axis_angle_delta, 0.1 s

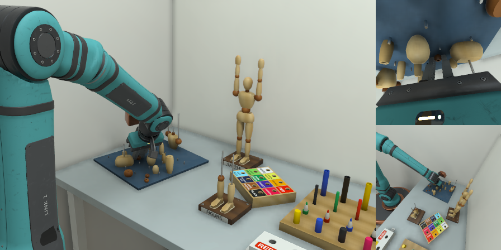R 589 277 26, 15 55 -82, -97 26 0, 17. Camera -200 -627 577, 71 61 -34, 66 -75 2

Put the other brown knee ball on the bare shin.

position: 0.0 0.0 0.8; gripper: 0.0
